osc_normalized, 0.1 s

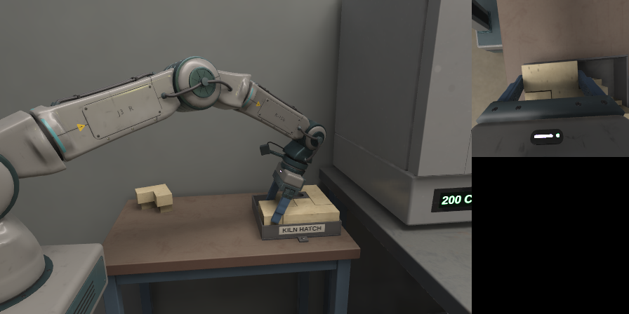R 445 -478 862, -2 41 -91, 100 4 0, 98. Base. Camera -382 -354 1250, 96 -3 -28, -4 -100 -3

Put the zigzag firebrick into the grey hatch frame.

[-0.001, -0.001, -0.005, 0.002, 0.004, 0.000, -1.00, 0.000, 0.000, 0.000]
